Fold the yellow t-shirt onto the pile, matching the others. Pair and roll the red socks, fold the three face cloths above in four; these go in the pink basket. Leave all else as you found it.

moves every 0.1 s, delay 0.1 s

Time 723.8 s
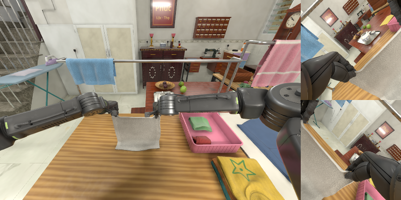C532 R507594364496598520481480596000t513530606i519542605m501542606r489538602l477540592e581537301 L455593364503598520485520403000t513464603i518458605m502460606r489462602l477460592e391556284 E500532

R501523520 L500523520499500500500e512506512
R501523520498500499500e486514508 L500523520
R501522520e486514508 L500523520498500500500
R501523520e485514508 L500523520
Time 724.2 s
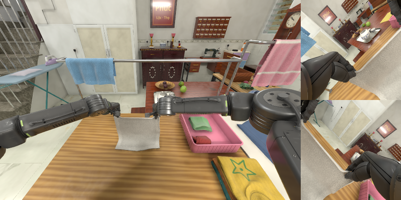C532 R507601370497598519481481596000t513530606i519542605m501542606r489538602l477540592e577541304 L454600370503598518485518403000t513464603i518458605m502460606r489462602l477460592e394558287 E500532

R501523520499500500500 L501523520499500501500
R501524520 L500523519499500501500
R500522519499500500500 L500522519
R501520516499500500500 L500520516499500500500
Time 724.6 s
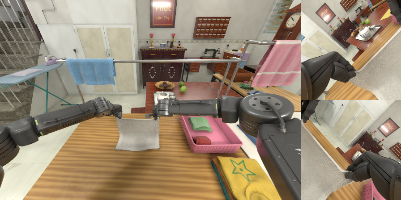C532 R507609377497599517481483597000t513530606i519542605m501542606r489538602l477540592e573546306 L454608377502599516484516403000t513464603i518458605m502460606r489462602l477460592e398561291 E500532

R500515512 L500516513
R501509507
R501504503 L501504503
L501501500
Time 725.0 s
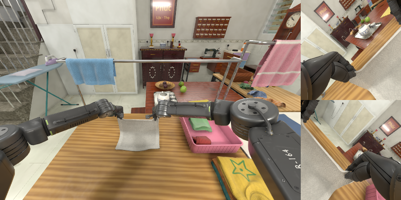C532 R507615381497599516481484597000t513530606i519542605m501542606r489538602l477540592e570551307 L454614381503599515484515402000t513464603i518458605m502460606r489462602l477460592e402563293 E500532

hold
hold
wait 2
R500502497501500500500 L500501496
R501504495502500500500 L500504493502500500500
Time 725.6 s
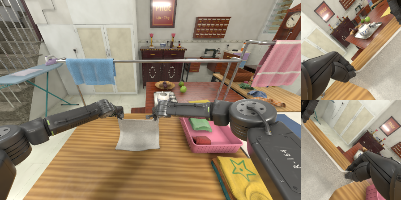C532 R507615382497599516481484597000t513530606i519542605m501542606r489538602l477540592e569551307 L454614382503599515484515402000t513464603i518458605m502460606r489462602l477460592e402564294 E500532

R501508492503500500500 L500508488503499500500
R501511489504500501500 L500511485505499500500
R501514487505500501500 L500513482506500500500
R501515486505500501500e506510499 L500515481506500500500
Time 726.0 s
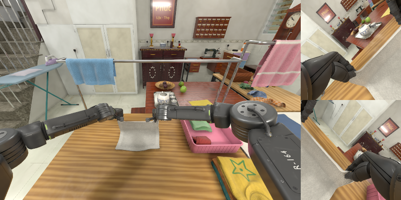C532 R507618380497598519481481596000t513530606i519542605m501542606r489538602l477540592e571552307 L454617379503598518485519403000t513464603i518458605m502460606r489462602l477460592e400565292 E500532

R501515485506500501500 L500515481506500499500
R501514484507500502500 L500516481507500499500
R501515484507500502500 L499516481507500499500
R501515483507500502500 L500515481507500499500
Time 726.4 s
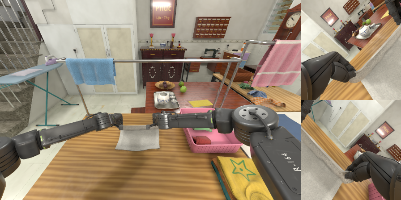C532 R507622376495597525482474595000t513530606i519542606m501542606r489538602l477540592e573555307 L454622374503597525485526404000t513464603i518458605m502460606r489462602l477460592e396569288 E500532

R501515483507500501500 L500515481507500499500
R501515482508500501500 L500516481508500499500
R502515482508500502500 L500517481508500499500
R501515482508500502500 L500516482508500499500
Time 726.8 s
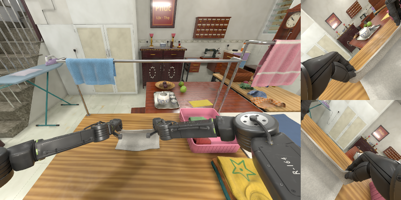C532 R507627371494594533482467593000t513531606i519542606m501542606r489538602l477540592e576561306 L454627368504594533485533407000t513464603i518458605m502460606r489462602l477460592e393574284 E500532

R501516482508500502500e505519496 L500516482508500499500
R501516482509500502500e504519496 L500516482509500499500
R501516482509500502500 L500517481509500498500
R501516482509500502500 L500516482509500498500
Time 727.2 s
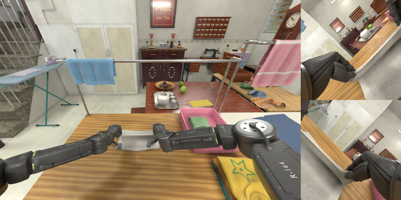C532 R507632366492591541483458589000t513531606i519542606m501542606r489538602l477540592e579567304 L454632363505591541486541410000t513464603i518459605m503460606r489462602l477460592e391580279 E500532

R501514484508500501500 L500514484508500499500
R501511487506500501500 L500511487506500499500
R501507491 L500507491
hold
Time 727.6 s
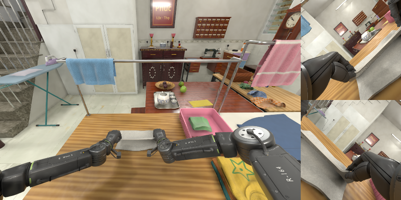C532 R507636362491587548484451586000t513531606i519542606m501542606r489538602l477540592e580573303 L454636359507587548487549414000t513464603i518459605m503460606r489462602l477460592e390585275 E500532

hold
hold
hold
R501501497501500500500 L500501498502500500500
R501502496502500500500 L500502496
